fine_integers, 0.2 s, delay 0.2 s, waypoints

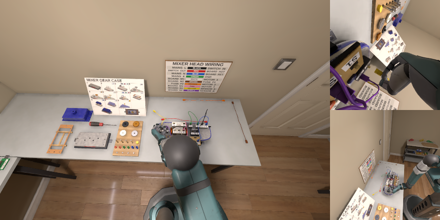R -19 618 145, 45 84 -30, -88 47 0, 0, tips 18 41 107, 19 53 109, 7 46 62. Base. Head 82 58. Camera -51 242 930, 7 52 -85, 99 -14 0
-1913,61759,14462,-9999,16650,7301,0,1789,4125,10699,1902,5253,10896,682,4572,6198,0,0,0,14316,10138

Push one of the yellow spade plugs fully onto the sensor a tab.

-1913,61759,12662,-9978,16551,7309,0,1986,5559,9776,2202,3844,9873,684,4571,6211,14,0,-4,14222,10130
